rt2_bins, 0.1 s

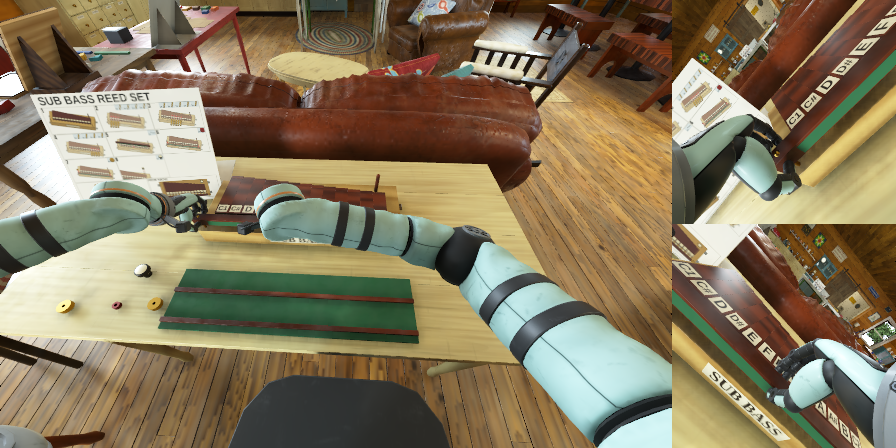R 500 122 892, 11 3 -99, 99 2 11, 15, tips 13 25 104, 20 53 105, 6 53 105. L 499 365 874, 5 0 -100, -100 -1 -5, 8, tips 14 -25 90, 15 -53 92, 5 -38 52. Base. Camera 156 7 1332, 61 4 -79, 6 -100 -1

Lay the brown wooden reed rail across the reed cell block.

0 127 128 127 128 128 128 253 128 128 128 128 128 128 128 128 128 128 128 127 128 128 128 255 128 128 128 128 128 128 128 128 128 128 128 128
